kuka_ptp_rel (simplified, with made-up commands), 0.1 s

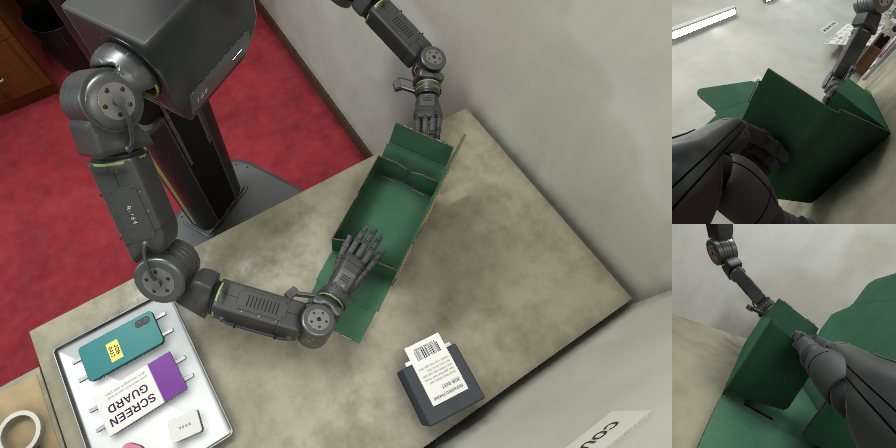R joints 31 33 -37 67 119 -73 -86, 495 -127 16, -7 59 -80, 12 80 58, 23, tips 39 89 62, 23 120 81, 4 129 86, -15 122 82, -34 104 71. L joints 20 52 -37 84 146 -48 -110, 508 200 57, 39 -60 -70, -16 70 -69, 55, tips 12 -5 105, 17 -73 105, 4 -73 105, -10 -73 102, -23 -76 91. Torso joints 722. Base. Camera 597 -437 950, -17 36 -92, 88 48 3

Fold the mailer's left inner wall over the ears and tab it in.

R: PTP_REL {A1 0.04, A2 -0.05, A3 -0.01, A4 -0.12, A5 0.00, A6 -0.04, A7 -0.04}
R: GRIP(25.4)
L: PTP_REL {A1 0.59, A2 -2.07, A3 0.96, A4 -0.49, A5 -2.04, A6 -0.97, A7 1.19}
L: GRIP(55.5)
